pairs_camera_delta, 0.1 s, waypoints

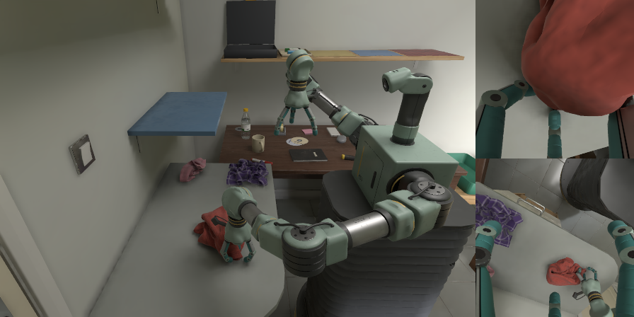R 218 -118 1058, 2 88 48, -5 48 -88, 142, tips 0 -82 147, 71 41 147, -71 41 147. L 1 333 947, 1 88 48, 0 -48 88, 45, tips 0 30 146, 26 -15 147, -26 -15 147. Base. Camera 1543, -2 -88 -48

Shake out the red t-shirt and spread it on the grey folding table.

R: position x=-1 y=+0 z=+0 | L: position x=+0 y=+2 z=+1 rotation rx=+0.0 ry=+0.2 rz=-0.4 grip=-7 thumb thumb_x=+0 thumb_y=-4 thumb_z=+1 index index_x=-5 index_y=+3 index_z=+0 middle middle_x=+5 middle_y=+3 middle_z=+0 | base forward=+1 left=+0 turn_left=+0.0
